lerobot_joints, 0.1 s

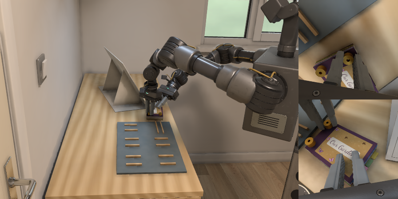R joints 85 34 -105 89 -21 13 -106, 622 -67 857, 21 77 -60, 97 -26 0, 14. L joints 104 -7 -128 62 -60 31 61, 615 34 860, 0 0 -100, 98 -20 0, 17. Torso joints 658. Base. Camera -55 1259 1483, 45 -81 -37, -87 -50 4
{"right_j1.pos": 84.8, "right_j2.pos": 33.5, "right_j3.pos": -105.1, "right_j4.pos": 88.5, "right_j5.pos": -21.4, "right_j6.pos": 13.5, "right_j7.pos": -105.7, "right_grip.pos": 13, "left_j1.pos": 104.4, "left_j2.pos": -7.4, "left_j3.pos": -127.8, "left_j4.pos": 61.5, "left_j5.pos": -60.4, "left_j6.pos": 30.8, "left_j7.pos": 60.6, "left_grip.pos": 16, "t1.pos": 657.5, "forward.pos": 0.0, "left.pos": 0.0, "turn_left.pos": 0.0}

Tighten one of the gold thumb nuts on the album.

{"right_j1.pos": 84.6, "right_j2.pos": 33.1, "right_j3.pos": -105.5, "right_j4.pos": 88.0, "right_j5.pos": -21.8, "right_j6.pos": 13.4, "right_j7.pos": -105.8, "right_grip.pos": 13, "left_j1.pos": 104.8, "left_j2.pos": -7.5, "left_j3.pos": -128.6, "left_j4.pos": 61.9, "left_j5.pos": -59.4, "left_j6.pos": 31.3, "left_j7.pos": 32.8, "left_grip.pos": 12, "t1.pos": 657.3, "forward.pos": 0.0, "left.pos": 0.0, "turn_left.pos": 0.0}
